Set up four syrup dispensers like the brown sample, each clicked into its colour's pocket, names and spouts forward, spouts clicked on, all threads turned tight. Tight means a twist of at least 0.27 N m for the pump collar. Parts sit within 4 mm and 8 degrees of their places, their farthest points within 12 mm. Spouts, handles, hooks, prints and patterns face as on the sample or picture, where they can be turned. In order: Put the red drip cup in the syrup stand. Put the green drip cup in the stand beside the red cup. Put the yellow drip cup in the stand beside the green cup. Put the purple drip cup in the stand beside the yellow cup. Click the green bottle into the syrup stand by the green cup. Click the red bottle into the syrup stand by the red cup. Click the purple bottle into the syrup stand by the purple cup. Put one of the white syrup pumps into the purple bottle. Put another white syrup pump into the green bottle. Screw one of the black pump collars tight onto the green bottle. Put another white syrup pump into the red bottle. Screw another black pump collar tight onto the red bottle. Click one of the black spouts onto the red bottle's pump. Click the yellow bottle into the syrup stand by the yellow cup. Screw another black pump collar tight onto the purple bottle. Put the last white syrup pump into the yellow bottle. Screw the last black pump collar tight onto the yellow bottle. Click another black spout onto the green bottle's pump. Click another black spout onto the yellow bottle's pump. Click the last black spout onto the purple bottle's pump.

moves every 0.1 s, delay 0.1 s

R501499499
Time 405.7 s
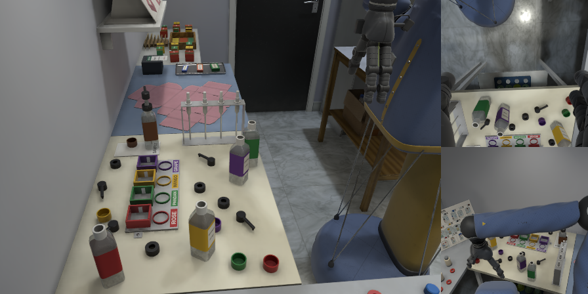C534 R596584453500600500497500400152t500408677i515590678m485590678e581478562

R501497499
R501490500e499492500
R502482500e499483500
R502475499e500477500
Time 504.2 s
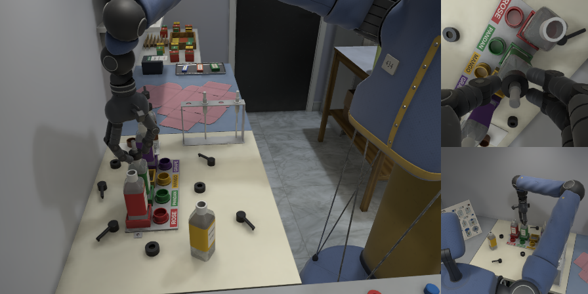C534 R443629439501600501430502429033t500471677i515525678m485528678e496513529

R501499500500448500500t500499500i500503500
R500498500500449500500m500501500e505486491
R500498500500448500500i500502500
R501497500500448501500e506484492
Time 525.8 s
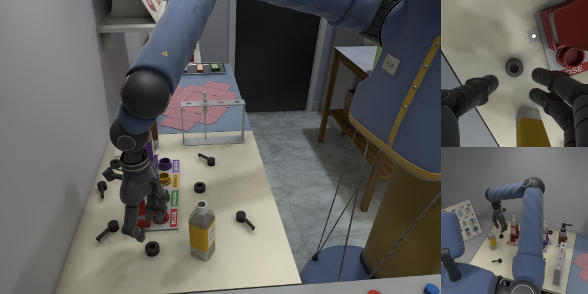C534 R458656391501600502530498595042t500467677i515532678m485532678e499521481

hold
hold
hold
R502511499
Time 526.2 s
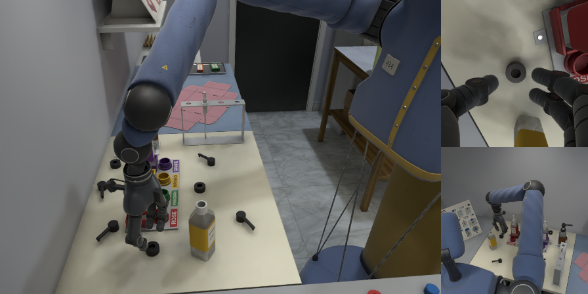C534 R458659391501600501529499596042t500467677i515532678m485532678e499522481

R502523500
R502529500e494529496
R501525500e493531499
R502515500e495523500
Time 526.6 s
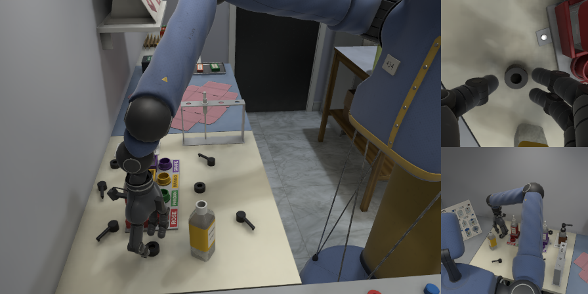C534 R458668391501600502529498596042t500467677i515532678m485532678e497531480

R502504500e498511499
Re499506499
hold
hold
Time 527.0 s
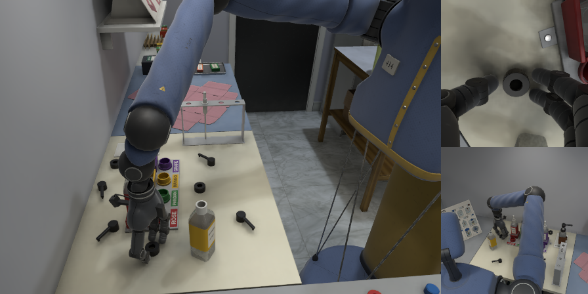C534 R458670391501600501529499596042t500467677i515532678m485532678e496533481

R500500499t500505500i500496500m500496500
R500500499t500513500i500488500m500488500
Ri500488500m500488500
Rt500502499i500499499m500498499
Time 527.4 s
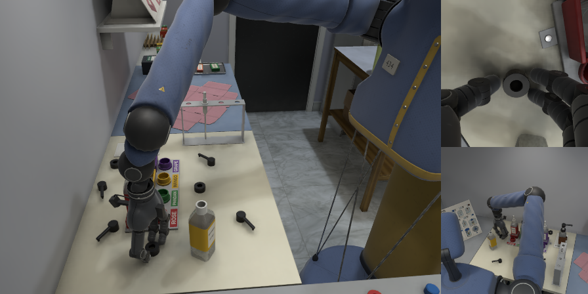C534 R458671391501600501529499596028t500475677i515525678m485525679e496534481

Rt500504497i500498498m500497498
R501498499t500509496i500496498m500495497
R501489499t500510497i500494499m500493498
R501476499
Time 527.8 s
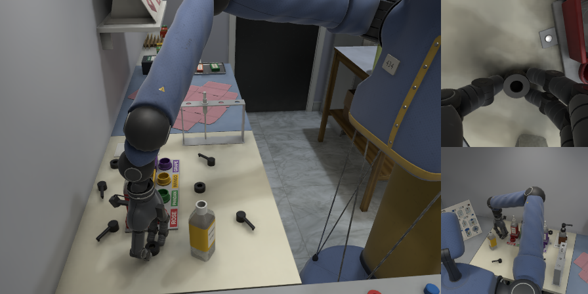C534 R458671391501600501529499596027t500476676i515525677m485525678e496533481

R501459500i500493498m500493498
R501445500500499500500
R500434501500490500500
R499431503500481500500
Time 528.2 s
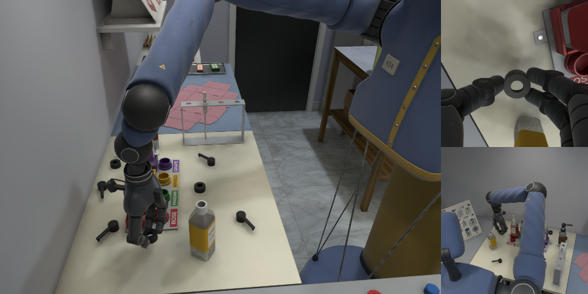C534 R458652391500600501527499596026t500476676i515525678m485525678e498519485

R497429507501473500500e518448502
R495432512501468499500e521448503
R491435521501466499500
R486440531500465500500
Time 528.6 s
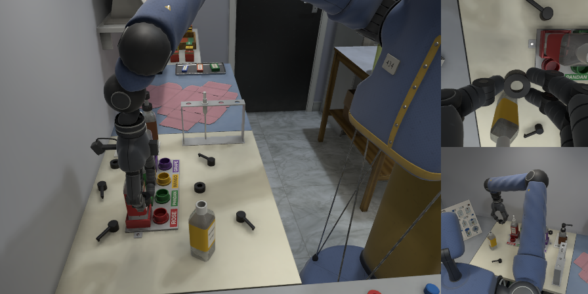C534 R456624396500600501486499599026t500476676i515524678m485525678e507496489

R481456542500468500500e506476531
R478473548501473500500e493498538
R483497539501482499500e488512528
R489512525501490499500
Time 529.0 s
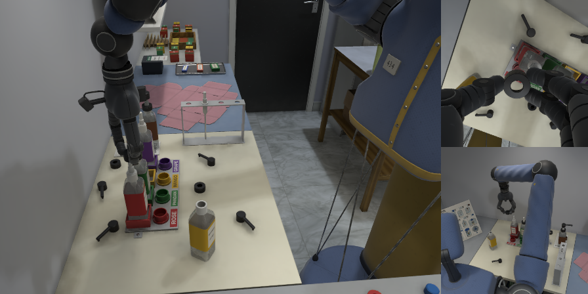C534 R448608413499600501446499584026t500476676i515524678m485525678e507490504

R496512510
hold
R503498499
hold
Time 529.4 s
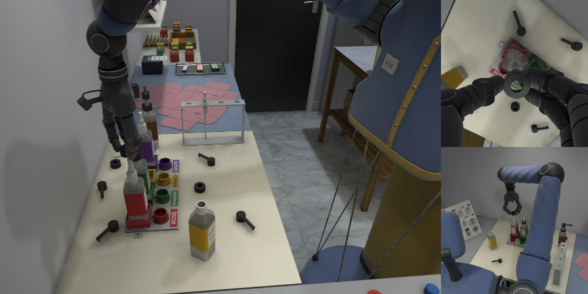C534 R445612418500600501441499581026t500476676i515524678m485525678e506492505

hold
hold
R501500499
R501500499
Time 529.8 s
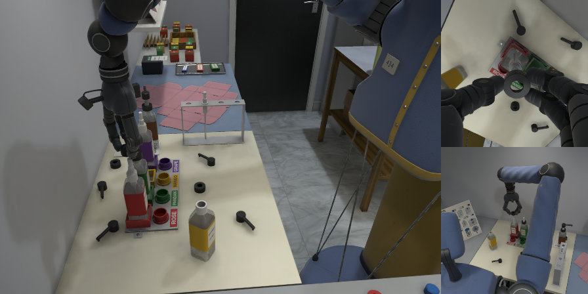C534 R445612418500600501442499581026t500476676i515524678m485525678e506492505

hold
hold
R501508499
R501519499499500501500
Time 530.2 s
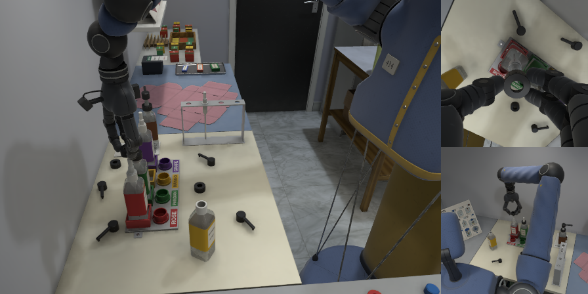C534 R445612418500600501442499581026t500476676i515524678m485525678e505493505

R501527499
R500526499
R501521499
R502515499
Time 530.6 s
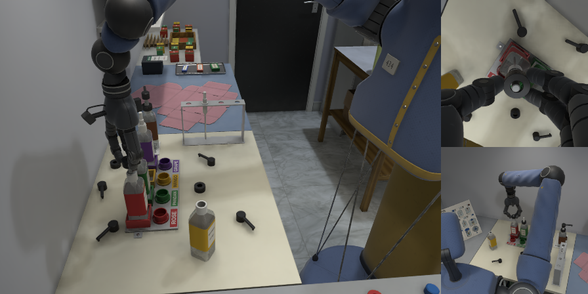C534 R445624418499600501442499581026t500476676i515524678m485525678e502499506

R502509499
R502506499e494513499
R501503499e495512500
R501501500e497508499
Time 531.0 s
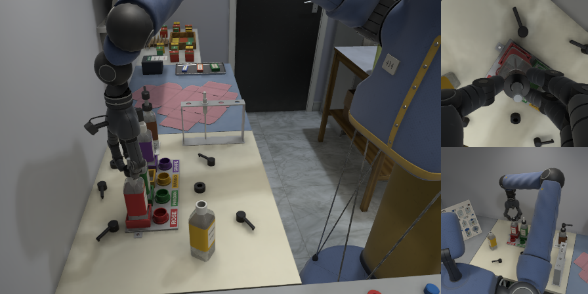C534 R445628417499600501442499581026t500476676i515524677m485525678e501502506

Ri500495499e498505497
hold
R501500500500502500500
R501500500500511500500
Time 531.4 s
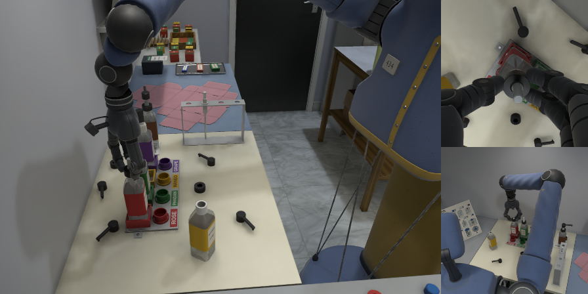C534 R445628418499600500442499582026t500476676i515524677m485525678e501502507

R500500499500524500500
R500500499501539500500
R500500500501549500500
R499501500500554500500
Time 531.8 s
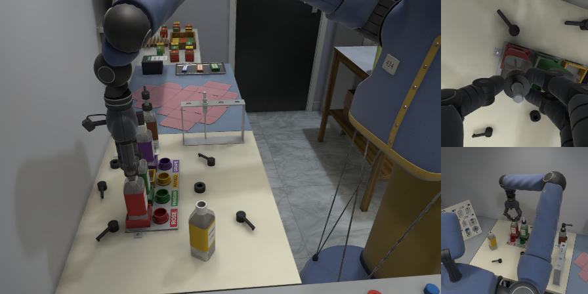C534 R445628417499600501489499599026t500476676i515524677m485525678e498508508

R500501501500554500500
R500500501500553500500e493519502
R500501501500554500500
R501500501501554500500
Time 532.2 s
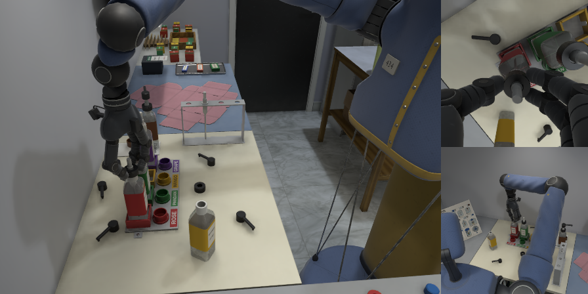C534 R444628418500600501560499580026t500476676i515524677m485525678e495515511

R501501501500554499500
R501501501500553500500
R502501501500552500500e495517502
R502501501501552500500
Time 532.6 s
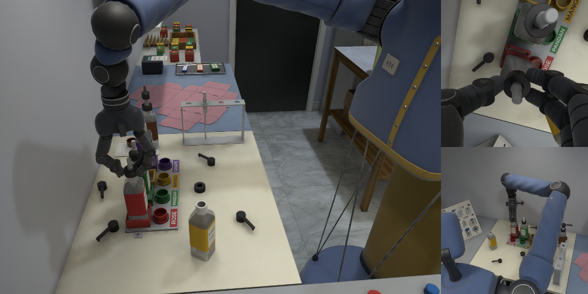C534 R444628418501600500599499516026t500476676i515524677m485525678e493522513

R502501501500551499500
R502501501500552500500
R503501501500551500500
R503501500500549500500e497513502
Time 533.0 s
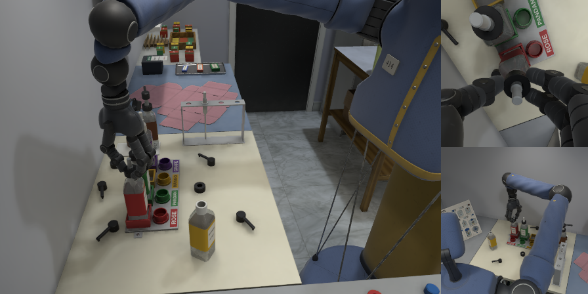C534 R444628419501600500584499446026t500476676i515524677m485525678e491529516

R503501500500549499500
R503501500500549500500e498508501
R503501500500549500500e499504501
R503500499500549500500e499503500
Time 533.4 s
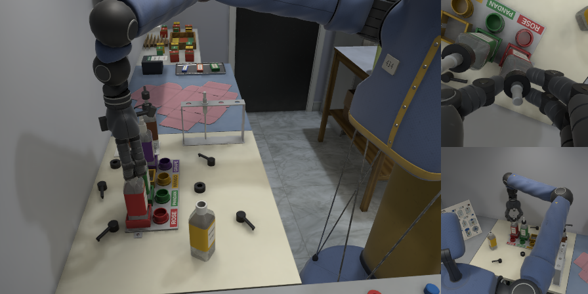C534 R445628419501600499529499404026t500476676i515524677m485525678e491531517

R503501499500548499500i500494498e499506500
R503501499500549500500e499505499
R503501499500549500500e499504499
R503500498500548500500e499504499
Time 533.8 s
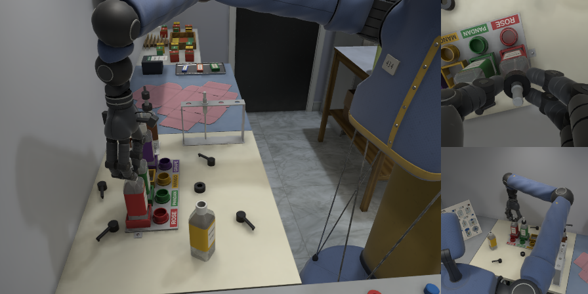C534 R445628419500600498460499408026t500476676i515524677m485525678e491531518

R502500498500548500500e499505498
R502501498500548500500e500502498
R502500498500543500500e501495496
R502500498500534500500e503487495
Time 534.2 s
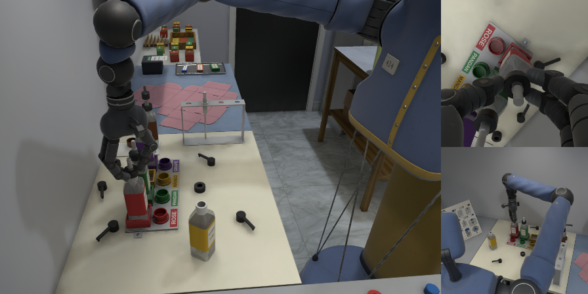C534 R446628418499600499412499452026t500476676i515524677m485525678e491530517

R501500499500521500500e503487495
hold
hold
Rt500507498m500494499
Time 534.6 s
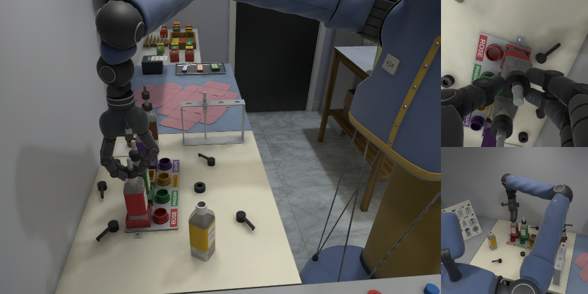C534 R446628418499600499405499469026t500476676i515524677m485525678e492526517

R501500500500499500500t500503499i500497499m500497499e501496497
R501499500500493500500t500499500i500501500m500501500e503488496
R501499500500485500500t500498500i500502500m500502500
R501499501500470500500t500498500i500503500m500503500
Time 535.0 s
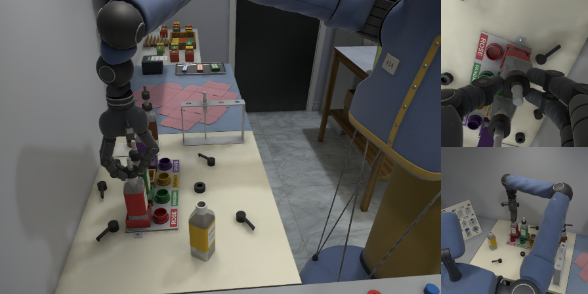C534 R446628418500600499409499459029t500474676i515525677m485526678e493522516

R501499501500457500500t500498500i500503500m500503500
R501498501499451500500
R501497500499451500500t500497500i500501500m500501500
R500498501499450500500i500500501
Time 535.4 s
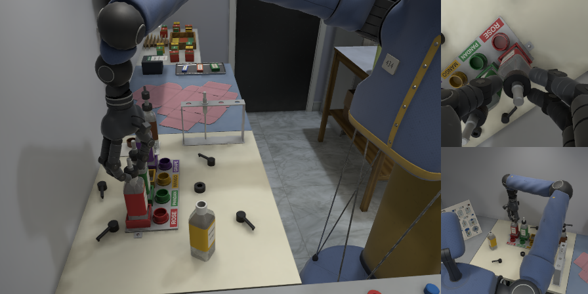C534 R445629419501600498453499412034t500472676i515528677m485529678e494518516

R500498500500450500500t500498500i500501501e505487491
R499498500500449501500
R500497499499449501500e506484489
R500498500499449500500
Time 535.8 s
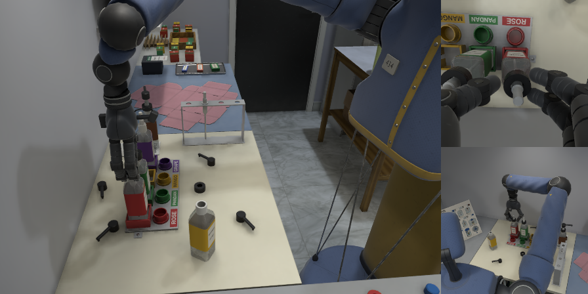C534 R445629419502600498525498403036t500470676i515529678m485529678e497512513

R500498500499448500500
R499498499499447500500e507485485
R499498499499447501500
R500497498499447501500
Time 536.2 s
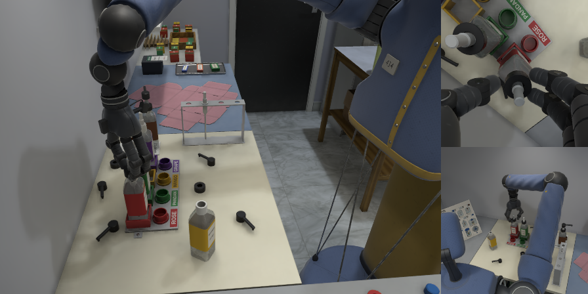C534 R444628419503600499585497447037t500470676i515529678m485529678e500504508

R501498498499445501500e509484481
R500497498499444501500
R501498498499444501500
R501498498499444501500e512483480
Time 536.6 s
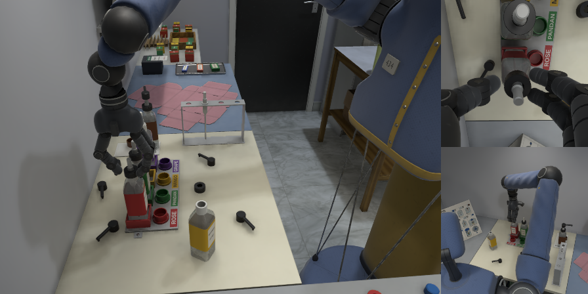C534 R444628419503600500597497524037t500470676i515529678m485529678e504496501

R502498498499442500500
R502497498499442501500
R502498498498444501500
R503498498498447500500
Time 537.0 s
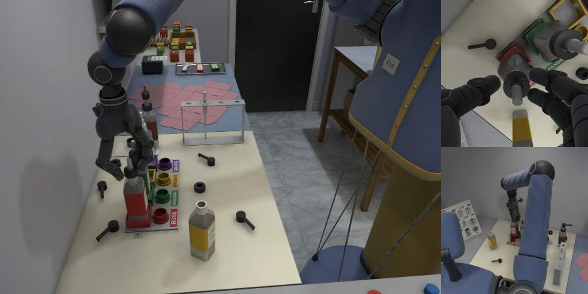C534 R444628418502600501548498588037t500470676i515529678m485529678e510487494

R503498499499449500500e505496491
R503498499499450501500e500501498
R503499499498450501500e498503501
R502498500498450501500e498503501
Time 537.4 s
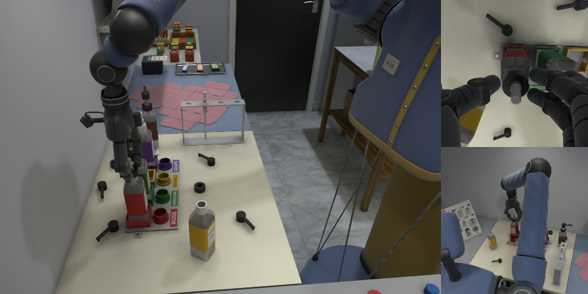C534 R445628418502600500476500597037t500470676i515529678m485529678e512485492

R503498500499451501500e498503501
R503498499499457500500e496506503
R503498499499466500500e492509506
R502499500499478500500e492510506
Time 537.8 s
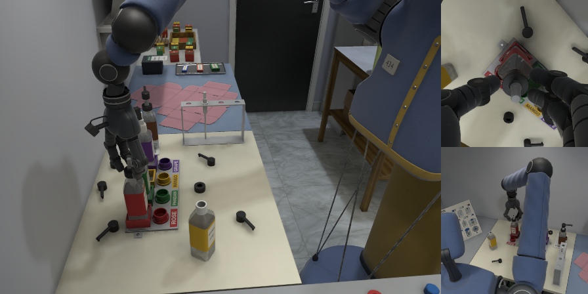C534 R445628418502600499424502565037t500470676i515529678m485529678e511485494

R501499500500491500500
R501500500500498500500
R501498499
hold
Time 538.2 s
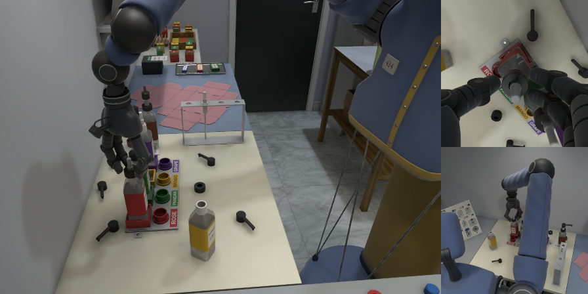C534 R445628418502600499419502558037t500470676i515529678m485529678e511486495

hold
hold
R502498499
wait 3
Rt500505500i500495500m500496500e495507501
R502499500500501500500t500508500i500493500m500493500
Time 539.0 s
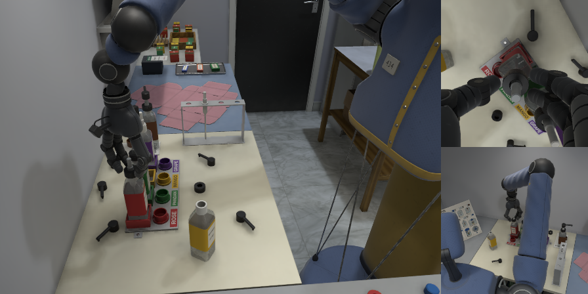C534 R445628418502600499419502558036t500470676i515529678m485529678e511486496

R501499500500507500500t500503499i500497499m500498499
R501499499500516500500t500505498i500496499m500496499
R501499499500532500500t500509497i500494498m500495499
R501499500500547500500m500494499
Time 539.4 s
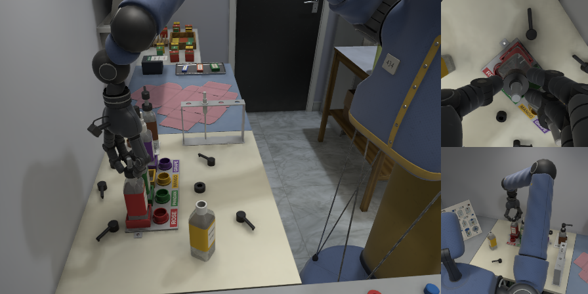C534 R445628418502600498429502571027t500475676i515524678m485524677e508489499

R500500500500555500500i500493498m500494498
R500500500500555500500t500508498m500494498
R501500500501555500500
R501500500501554500500
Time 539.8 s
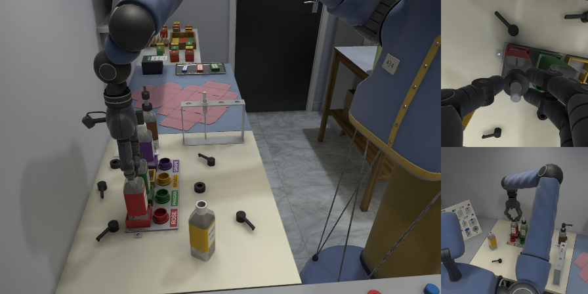C534 R445628418500600498500502600025t500475676i515523677m485523677e503498506

R501500499500554500500
R501500500500555500500
R502500501500554499500e491521504
R502500500500554499500
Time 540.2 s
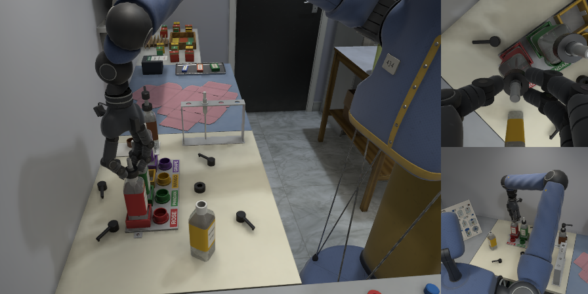C534 R445628418498600498570502571025t500476676i515523677m485523677e499506511

R502500500501554500500
R502501500501552500500
R502500500501552500500e494518499
R502501500500552500500
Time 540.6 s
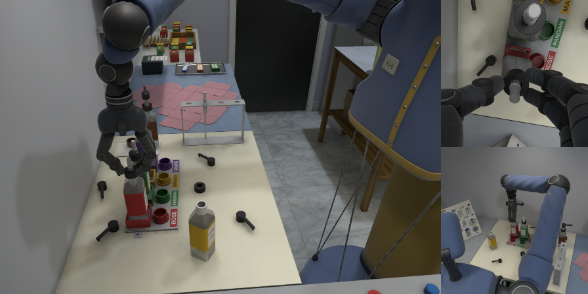C534 R445628418498600500600502502025t500475676i515523677m485523677e496513513

R503501500500552500500
R503500500500552499500
R502501499500551499500e495517496
R503501499500552499500
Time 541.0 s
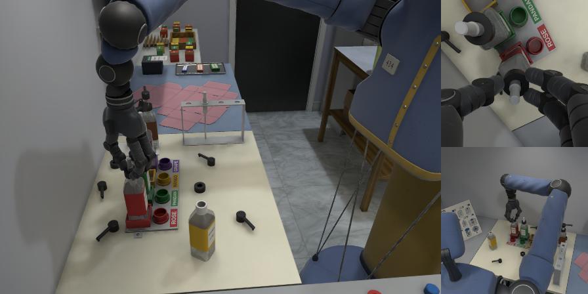C534 R445628419499600501574502433025t500476676i515523677m485523677e494520514

R503500499501552500500
R503501499501552500500e496517496
R503501498500552500500
R503500498500551500500
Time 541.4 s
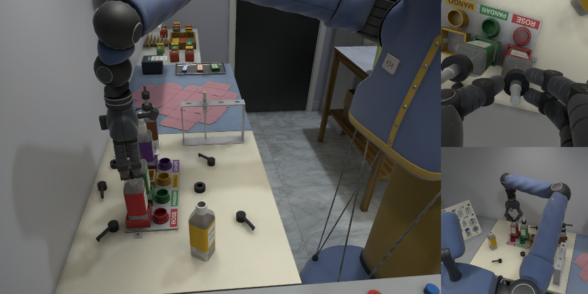C534 R445628419500600502508502400025t500476676i515523677m485524677e492526514

R503501499500550500500e497513496
R502501498500549500500e499506497
R502500498500549500500e499505497
R502501498500547500500e500502498
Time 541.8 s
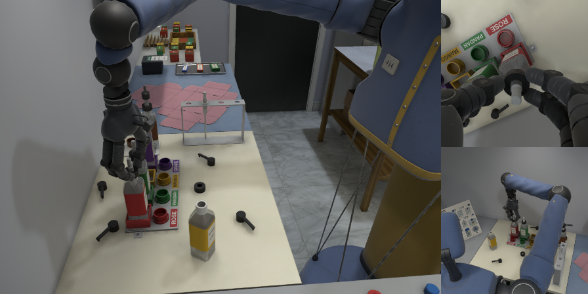C534 R445628419501600502440502420025t500476676i515523677m485524677e492529514

R502501498500540500500e502494497
R502500499500529500500e503488495
R502500499500516500500
hold
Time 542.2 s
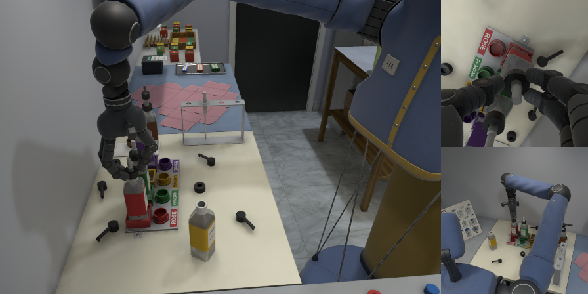C534 R445628418502600501408502461025t500476676i515523677m485524677e492525514

R501500499
hold
R502499499500500500500
hold
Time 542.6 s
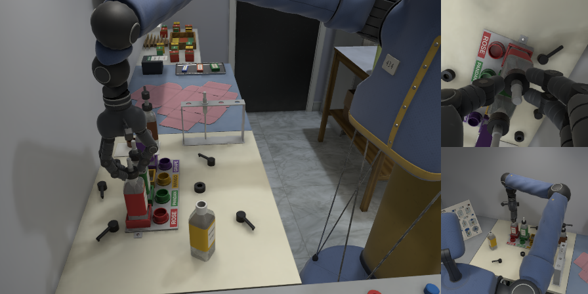C534 R445628418502600501407502463025t500476676i515523677m485524677e492525514

hold
hold
R502498499500500500500
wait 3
R501499500
R501500499t500503499i500497499m500497499
R501500499500498500500t500499500i500501500m500501500e502494496
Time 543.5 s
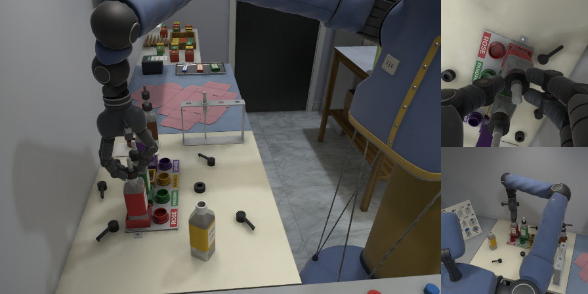C534 R445628418502600501407502463025t500476676i515523678m485524677e492525514

R501500499500492500500t500498500i500502500m500502500e503490494
R502500500500484501500t500498500i500503500m500503500
R502500500500470500500t500497500i500503500m500504500
R501498501500456500500
